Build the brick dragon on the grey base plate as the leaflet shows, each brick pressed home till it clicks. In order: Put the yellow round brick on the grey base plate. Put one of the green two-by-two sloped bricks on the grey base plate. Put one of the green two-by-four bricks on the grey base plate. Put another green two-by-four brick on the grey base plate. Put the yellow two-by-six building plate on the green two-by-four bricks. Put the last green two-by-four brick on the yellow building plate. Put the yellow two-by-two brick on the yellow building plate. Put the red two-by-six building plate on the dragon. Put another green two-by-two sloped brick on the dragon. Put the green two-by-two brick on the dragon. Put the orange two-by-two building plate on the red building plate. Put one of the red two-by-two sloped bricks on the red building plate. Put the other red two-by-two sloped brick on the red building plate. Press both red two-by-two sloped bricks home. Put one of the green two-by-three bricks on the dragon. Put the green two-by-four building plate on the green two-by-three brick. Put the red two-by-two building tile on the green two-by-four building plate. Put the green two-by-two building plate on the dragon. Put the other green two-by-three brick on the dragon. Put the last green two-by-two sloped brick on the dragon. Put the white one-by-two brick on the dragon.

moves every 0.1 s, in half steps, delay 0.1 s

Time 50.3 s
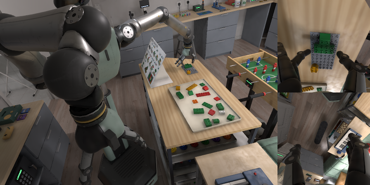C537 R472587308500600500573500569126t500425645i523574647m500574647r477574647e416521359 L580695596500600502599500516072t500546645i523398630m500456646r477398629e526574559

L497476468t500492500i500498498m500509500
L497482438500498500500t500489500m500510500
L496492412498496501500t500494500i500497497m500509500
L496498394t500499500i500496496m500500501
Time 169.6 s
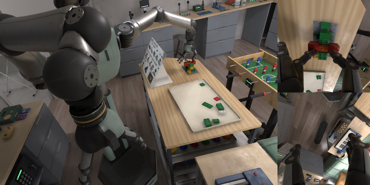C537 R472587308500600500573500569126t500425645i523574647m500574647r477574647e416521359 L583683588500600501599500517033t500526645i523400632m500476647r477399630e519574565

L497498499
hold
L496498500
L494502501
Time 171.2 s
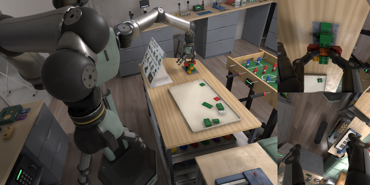C537 R472587307500600500573500569126t500425645i523574647m500574647r477574647e416521359 L582687588501600501599499516019t500520642i523398629m500483644r477399630e521575564

Lt500515505m500483505
L500520500t500516505m500481505
Lt500518505m500479505
Lt500519504m500478505
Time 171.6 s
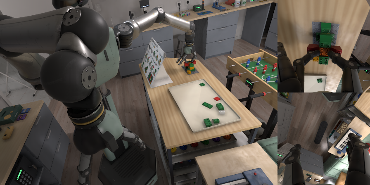C537 R471587307500600500573500569126t500425645i523574647m500574647r477574647e416521359 L582687588501600501599499516018t500519643i523398629m500483644r477399630e521576564

Lt500521504m500476505
L499512498t500522504m500474505
L499502498t500523504m500473505
L499492498t500525504m500471505
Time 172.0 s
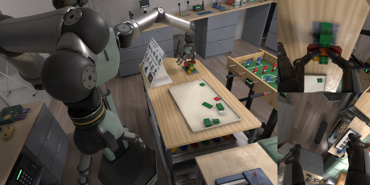C537 R472587307500600500573500569126t500425645i523574647m500574647r477574647e416521359 L582687588500600501599499516020t500520643i523398629m500483645r477399630e521576564

L497482499t500525504m500471504
L497478499m500474503
L497478499
L497484499t500512501m500485500
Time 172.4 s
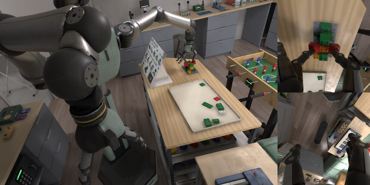C537 R472587308500600500573500569126t500425645i523574647m500574647r477574647e416521359 L582682588500600501599500516062t500539647i523398629m500460650r477399630e519573565

Lt500495499m500502499
Lt500486498m500517498
Lt500484498m500520498
Lt500488498m500515498
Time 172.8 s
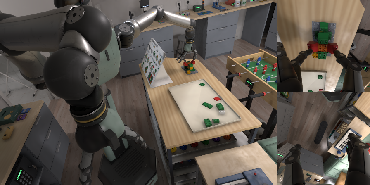C537 R472587308500600500573500569126t500425645i523574647m500574647r477574647e416521359 L582681588500600501599500516048t500533646i523398629m500467648r477399630e519573565

hold
hold
L498502501t500497500m500504500r500499499
L497506499t500499500m500502500
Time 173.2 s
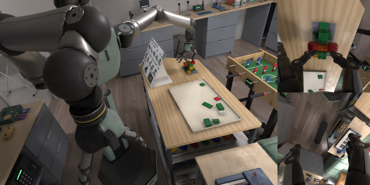C537 R472587308500600500573500569126t500425645i523574647m500574647r477574647e416521359 L582682588500600501599500516034t500526645i523398629m500475647r477399630e519573565

L497504499t500493498i500502501m500511497r500501500
Lt500499500i500500499m500502500r500498498
Lt500498499i500500499m500503499r500498498
Lt500492498i500502502m500511496r500499499
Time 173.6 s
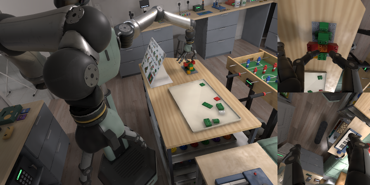C537 R472587308500600500573500569126t500425645i523574647m500574647r477574647e416521359 L582682588500600501599500516025t500523644i523399630m500481646r477401632e519573565

L496496500t500500501i500499500m500499501r500497497
L493490499t500498500m500503500
L488488499t500502501m500493502
L489500501500498500500m500496501
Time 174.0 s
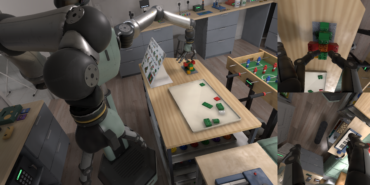C537 R472587308500600500573500569126t500425645i523574647m500574647r477574647e416521359 L581681588500600501599500516020t500521644i523397629m500483646r477402633e518572566

L491514500
L495514498
hold
hold
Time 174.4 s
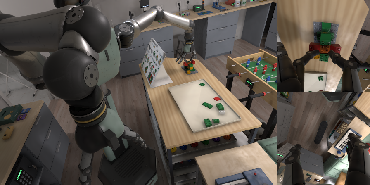C537 R472587308500600500573500569126t500425645i523574647m500574647r477574647e416521359 L580684588500600501599500517024t500522644i523398629m500480646r477402633e518573566

hold
hold
hold
L499502503
L501506502
